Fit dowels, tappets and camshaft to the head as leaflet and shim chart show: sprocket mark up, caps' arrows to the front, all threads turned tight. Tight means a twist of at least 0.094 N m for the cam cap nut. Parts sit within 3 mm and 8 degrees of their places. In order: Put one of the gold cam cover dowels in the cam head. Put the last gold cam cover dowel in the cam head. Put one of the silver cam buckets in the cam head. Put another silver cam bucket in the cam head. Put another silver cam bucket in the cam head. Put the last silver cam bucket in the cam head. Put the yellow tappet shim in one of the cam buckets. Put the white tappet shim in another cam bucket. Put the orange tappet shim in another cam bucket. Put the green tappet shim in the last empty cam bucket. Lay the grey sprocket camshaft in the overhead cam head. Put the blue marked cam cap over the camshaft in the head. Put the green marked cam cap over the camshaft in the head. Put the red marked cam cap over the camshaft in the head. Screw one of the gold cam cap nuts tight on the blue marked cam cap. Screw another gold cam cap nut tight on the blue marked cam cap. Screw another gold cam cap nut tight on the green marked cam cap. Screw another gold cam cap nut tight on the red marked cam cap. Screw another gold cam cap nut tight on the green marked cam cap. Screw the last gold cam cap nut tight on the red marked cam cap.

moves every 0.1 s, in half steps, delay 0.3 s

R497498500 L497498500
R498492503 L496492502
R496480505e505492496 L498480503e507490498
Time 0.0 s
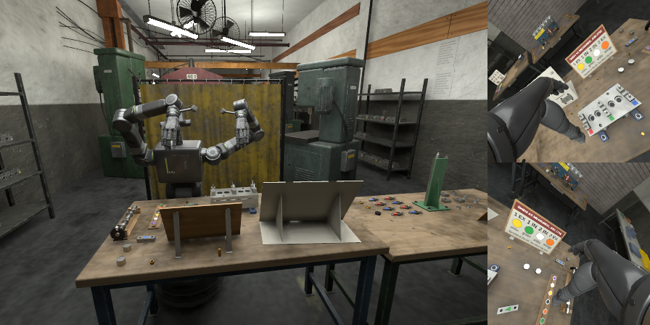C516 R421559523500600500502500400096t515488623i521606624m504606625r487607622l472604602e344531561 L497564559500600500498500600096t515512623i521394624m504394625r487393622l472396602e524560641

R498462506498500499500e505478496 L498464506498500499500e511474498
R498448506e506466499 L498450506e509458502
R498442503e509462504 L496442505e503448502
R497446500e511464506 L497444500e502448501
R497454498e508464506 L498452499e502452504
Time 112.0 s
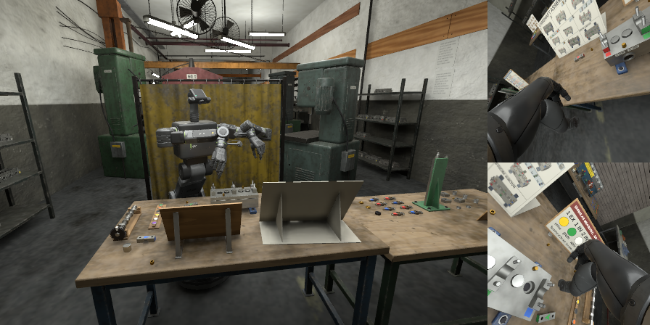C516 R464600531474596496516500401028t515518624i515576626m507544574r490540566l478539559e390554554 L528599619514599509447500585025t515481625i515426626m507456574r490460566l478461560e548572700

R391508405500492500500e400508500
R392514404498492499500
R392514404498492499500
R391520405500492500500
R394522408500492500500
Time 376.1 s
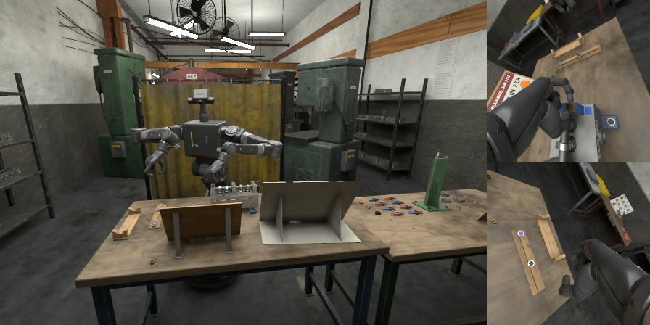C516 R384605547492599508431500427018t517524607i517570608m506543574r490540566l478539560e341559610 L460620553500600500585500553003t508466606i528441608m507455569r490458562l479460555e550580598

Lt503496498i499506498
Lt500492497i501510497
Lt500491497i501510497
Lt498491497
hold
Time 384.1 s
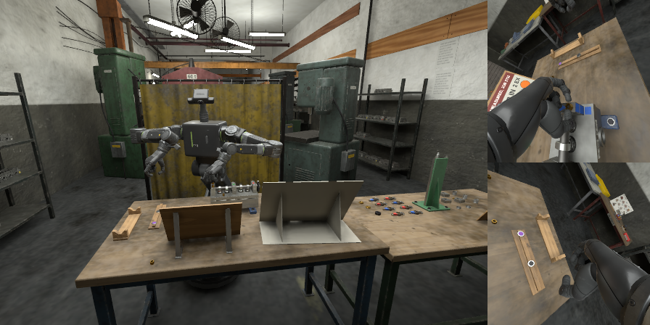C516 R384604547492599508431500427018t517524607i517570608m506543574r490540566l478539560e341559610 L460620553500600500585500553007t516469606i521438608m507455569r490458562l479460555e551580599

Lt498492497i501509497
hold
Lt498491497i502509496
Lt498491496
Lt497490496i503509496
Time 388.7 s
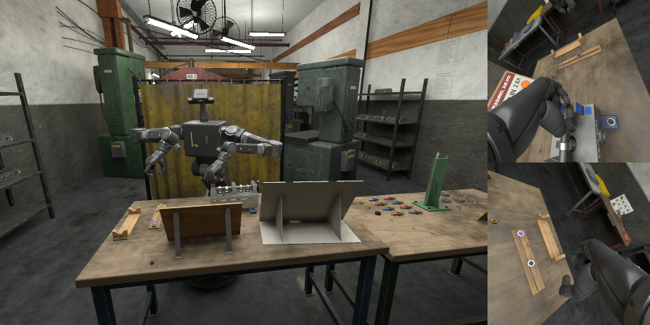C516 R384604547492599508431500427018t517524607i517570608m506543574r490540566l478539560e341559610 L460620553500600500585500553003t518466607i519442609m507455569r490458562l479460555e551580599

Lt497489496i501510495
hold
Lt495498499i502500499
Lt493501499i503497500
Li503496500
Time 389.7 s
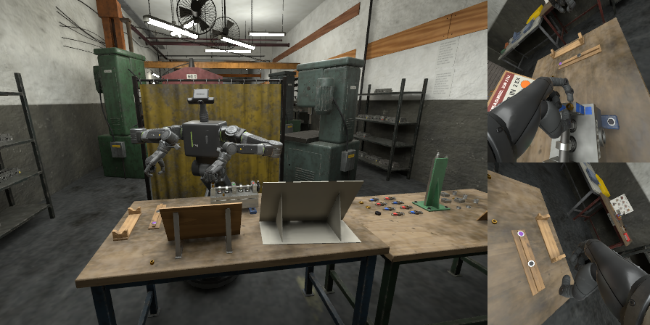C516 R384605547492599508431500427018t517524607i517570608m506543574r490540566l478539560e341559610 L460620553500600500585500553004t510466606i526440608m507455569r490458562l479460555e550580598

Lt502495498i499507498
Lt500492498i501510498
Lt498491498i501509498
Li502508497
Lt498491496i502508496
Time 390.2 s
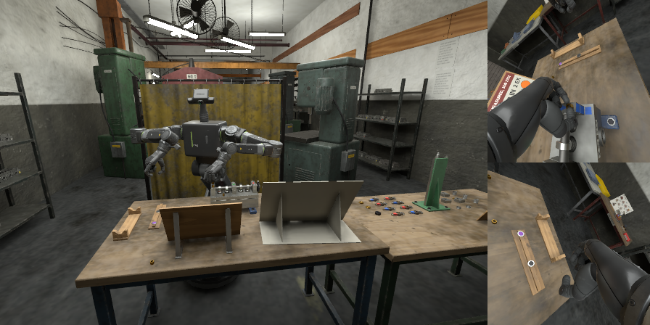C516 R384604547492599508431500427018t517524607i517570608m506543574r490540566l478539560e341559610 L460620553500600500585500553004t520467605i518441607m507455569r490458562l479460555e550580598

Lt498491496
Lt497491496i502509496
Lt496490496
Li502510496
Lt497489495i501510495
Lt498489496
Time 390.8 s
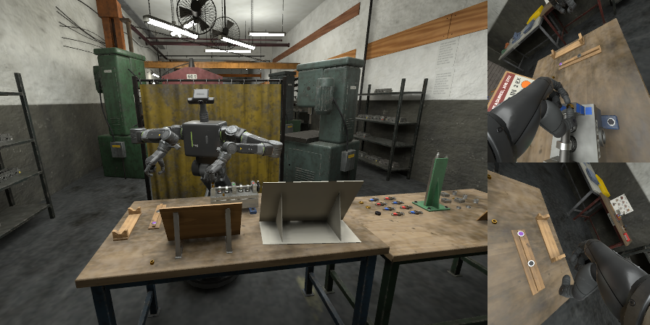C516 R384605547492599508431500427018t517524607i517570608m506543574r490540566l478539560e341559610 L460619553500600500585500553003t517466607i521442609m507455569r490458562l479460555e550580598

Lt500491497i499506496
Lt498495498i499502498
Lt494500499i502498499
Lt493501499i503496500
Lt497502499i502495500
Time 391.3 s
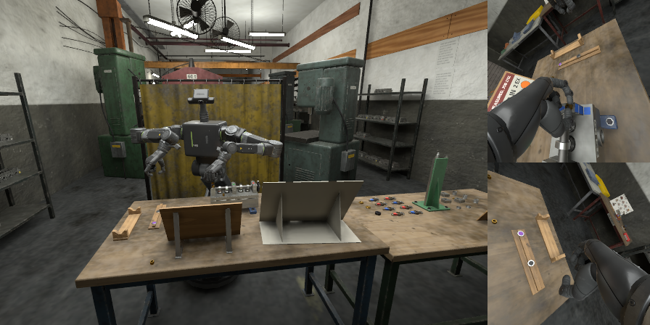C516 R384604547492599508431500427018t517524607i517570608m506543574r490540566l478539560e341559610 L460619554500600500585500553000t514465607i526446608m507455569r490458562l479460555e551580599

Lt503503500i497495501
Lt508503500i493496500
Lt509503500i491497500
Lt499500500i501500500
Lt501501501i499499500m500501504r500500502l500500501
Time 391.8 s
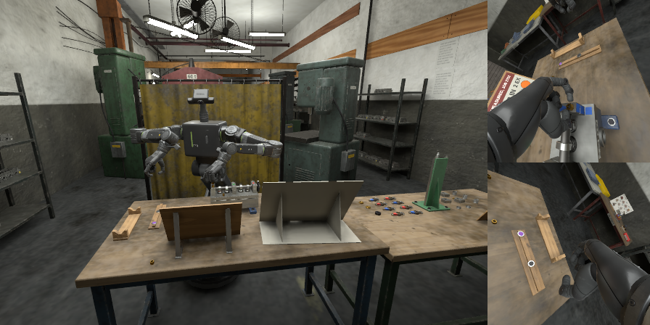C516 R384605547492599508431500427018t517524607i517570608m506543574r490540566l478539560e341559610 L460620553500600500585500553004t510467606i526440608m507455569r490458562l479460555e550580598

Lt502502501i498498500m499501505r500502504l500500502
Li496498500
Lm500500502r500500502l500500502
L500500503498484503500i498499500m500500501r500500501
L502504504493462510500
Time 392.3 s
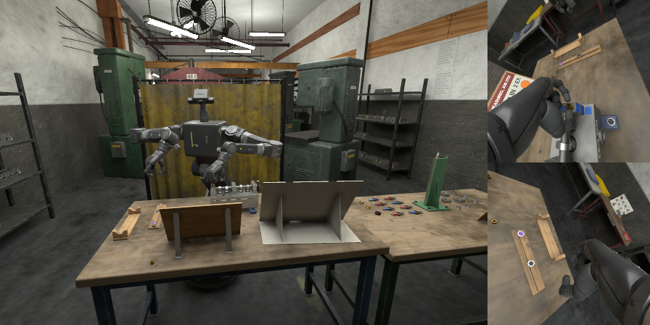C516 R384605547492599508431500427018t517524607i517570608m506543574r490540566l478539560e341559610 L460620553500600500585500553008t517469607i520437608m506456573r490460565l478460557e550580598

L501504506492448507500l500501501
L501500506495442504500
L498498503499442502500
L499498502500442500500t500499500i500502500
L499496502500458500500t500495500i501505500l501500500
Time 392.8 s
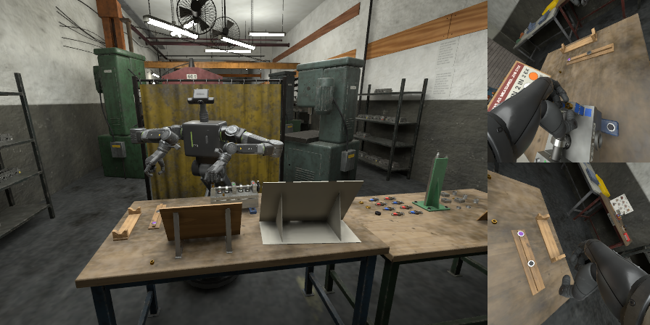C516 R384604547492599508431500427018t517524607i517570608m506543574r490540566l478539560e341559610 L460621553496600497571505570009t518470607i517435608m506456574r490460566l478460559e552580601

Li501505500
L499498502498496499500i501506500
Lt500503500i500505500
L498498503t500502499i500501499
Lt501494496i501507495m500500498r500499498l500500499
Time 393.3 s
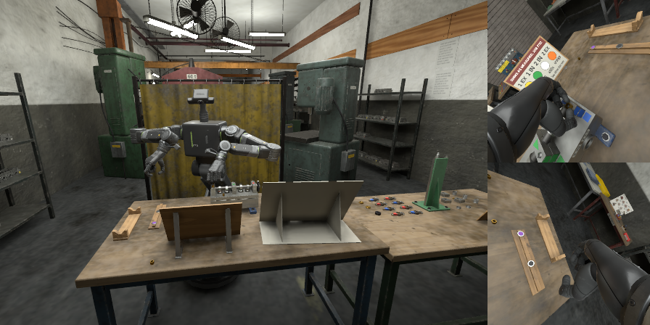C516 R384605547492599508431500427018t517524607i517570608m506543574r490540566l478539560e341559610 L460620553497600494539506592003t517467607i518440608m506456574r490460566l479461559e548585597

Lt501489494i502510493m500500497r500500497l500500497
Lt501494497i502507496m500500497r500500497
Lt501493497i502508496m500500497r500500497l501499497
Li502509496m500500497r500500497
L498498503500512500500t500491496i501511495m500500497r500500497l501499498
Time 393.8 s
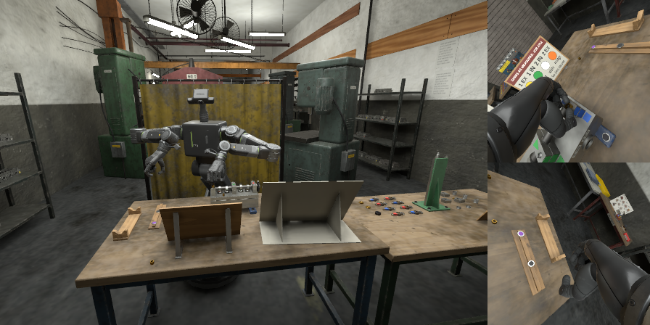C516 R384605547492599508431500427018t517524607i517570608m506543574r490540566l478539560e341559610 L460621553498600494539506592002t518466606i518442608m506456572r490460564l479461557e547585597

L498498503500528500500t500489495i501513493m500500497r500500497l500500498
L498498503500538500500t501487493i502514491m500500497l500500498
L498498503500540500500t501485492i503515490m500500497r500499497l500500498
L498498503500542500500i502516489m500500497l500499498
L499498502500540500500t501484491
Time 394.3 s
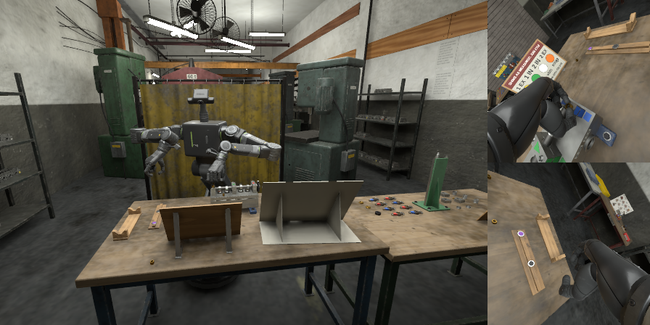C516 R384605547492599508431500427018t517524607i517570608m506543574r490540566l478539560e341559610 L460621553497600494550506587002t518466606i520442608m506456567r490460560l479460554e550583599

L499498502500540500500m500499498r499499499
L499498502499540502500t501484491i504517488l500499499
L499498502499542502500
L499498502498542499500r500499499
L498498503498542499500
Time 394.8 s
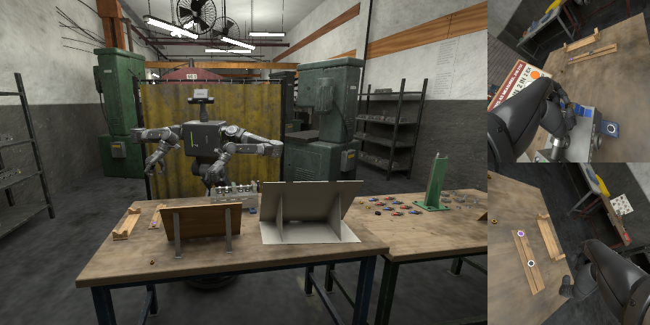C516 R384605547492599508431500427018t517524607i517570608m506543574r490540566l478539560e341559610 L460621553495600497577506564002t519466606i518442608m506455563r490459557l478459551e553580601

L498498503500542500500
L498498503499530502500
L498498503499514502500
hold
hold
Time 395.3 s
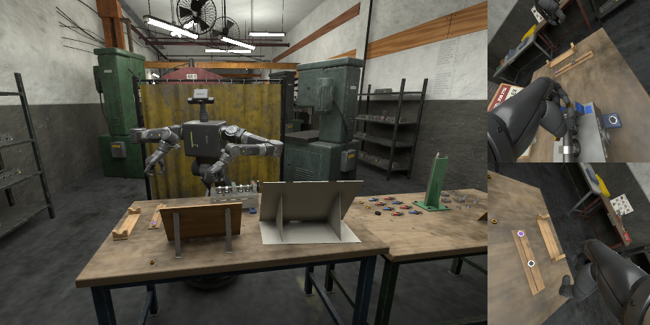C516 R384605547492599508431500427018t517524607i517570608m506543574r490540566l478539560e341559610 L460620553494600499594506533003t521466606i518442609m506455563r490458556l478458551e551580600

Lt499486492i504516489r500499500
Lt499493497i502508496
Lt500501500i500500501r500501500
L498494503i500499500r500501500
L500482503t500502500i499498499
L504466501t500503501i500498499
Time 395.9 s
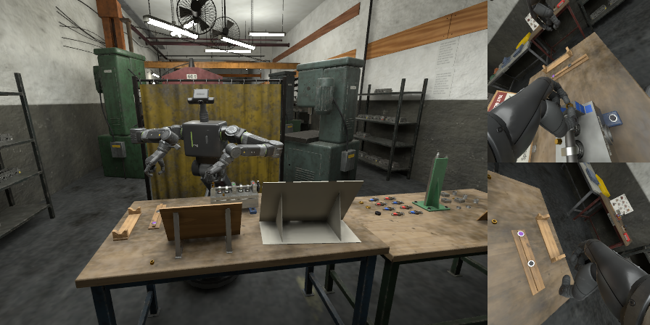C516 R384605547492599508431500427018t517524607i517570608m506543574r490540566l478539560e341559610 L460620553494600498595507530003t521467606i518442609m506455563r490457556l478458551e551580600

L528454493500494497500t500504500i500496500m500500501
L554450485501488498500t498505501i499493500m500501505r500502503l500501501
L589460475501482498500t497502499i499495499m500502507r500501506l501502505
L612474467501476498500m500501507r500501505l500502504
L628486464502474497500t498500499m500500506r500500503l500502506
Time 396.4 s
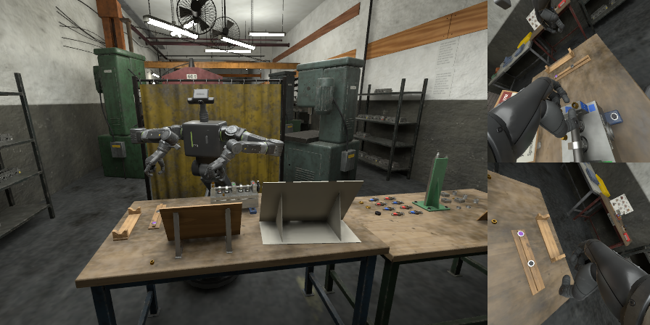C516 R384605547492599508431500427018t517524607i517570608m506543574r490540566l478539560e341559610 L463614552495600498595506532009t521471607i518438609m506455563r490458556l478458551e552578600

L631498463502474497500t499500500r500500502l500501504
L626506462502472497500m500500503r500500502l501500504
L626514462501472496500r500500502
L628524464501472496500r500500502
L626534465501474496500r500500502
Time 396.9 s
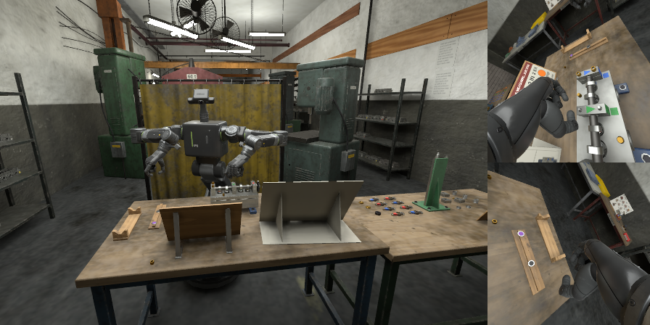C516 R384604547492599508431500427018t517524607i517570608m506543574r490540566l478539560e341559610 L497610542496600499584503554012t518472606i517433608m506457573r490460563l478461559e563564617

L624546466500474497500
L616558465500476497500
L607576471501478496500
L592590474501480496500
L566602482500484497500
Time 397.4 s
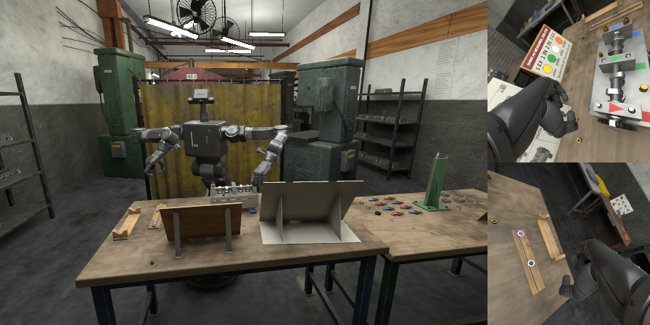C516 R384604547492599508431500427018t517524607i517570608m506543574r490540566l478539560e341559610 L529621532499600500570501572012t518472606i517433608m506457574r490460566l479461560e565559622

L541600489498490499500
L518580496
L504550501
L498522503
hold
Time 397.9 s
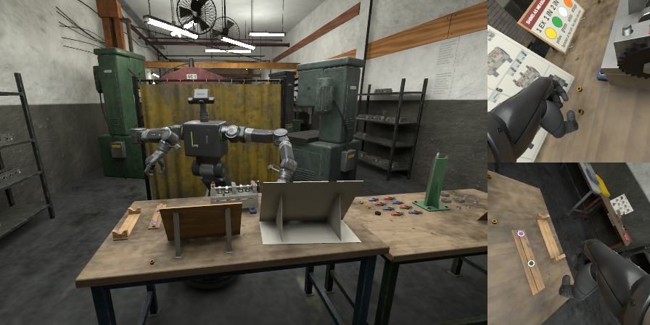C516 R384605547492599508431500427018t517524607i517570608m506543574r490540566l478539560e341559610 L545645527500600500561500579012t518472606i517433608m506457574r490460566l479461560e563567616

hold
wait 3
L497494500
hold
hold
hold
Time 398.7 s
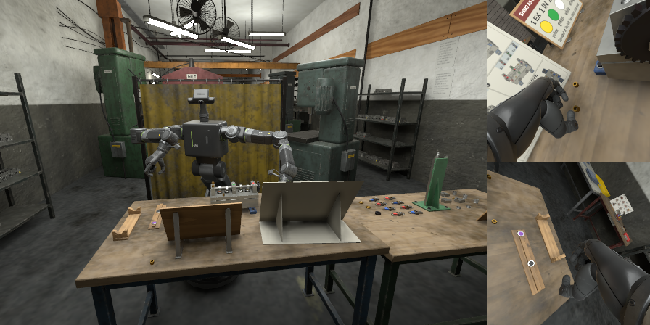C516 R384605547492599508431500427018t517524607i517570608m506543574r490540566l478539560e341559610 L545648527500600500561500579012t518472606i517433608m506457574r490460566l479461560e562569616

L498508503501498498500
L498518503
L498530503500498500500
L499532502500498500500
L499528502
L498518503
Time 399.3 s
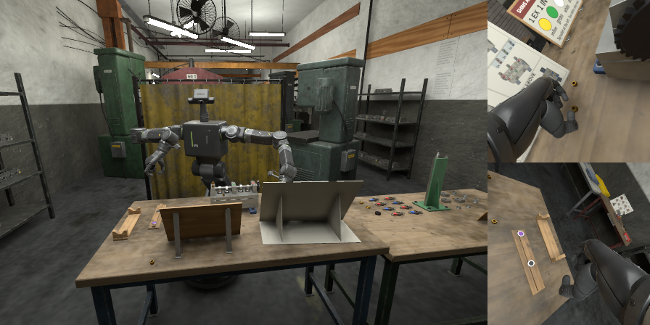C516 R384605547492599508431500427018t517524607i517570608m506543574r490540566l478539560e341559610 L545650527501600500560499580012t518472606i517433608m506457574r490460566l479461560e562570615

L498508503
hold
hold
Lt500497500i501503500
Lt500495500i501505500
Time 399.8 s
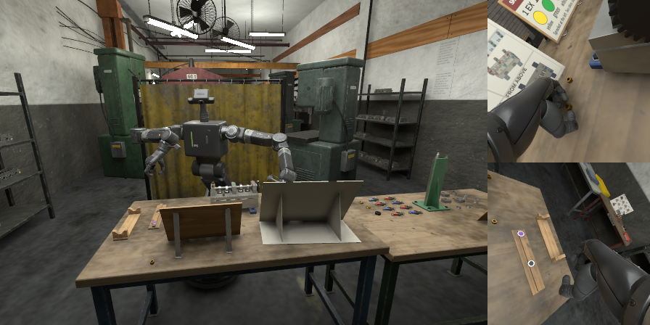C516 R384605547492599508431500427018t517524607i517570608m506543574r490540566l478539560e341559610 L544656527501600501559499580012t518472606i517433608m506457574r490460566l479461560e561573614

Li501505500
Li500505500
Li500505500
Lt499499500i500505500
Lt500497500i501505500
Lt500500499i500501499
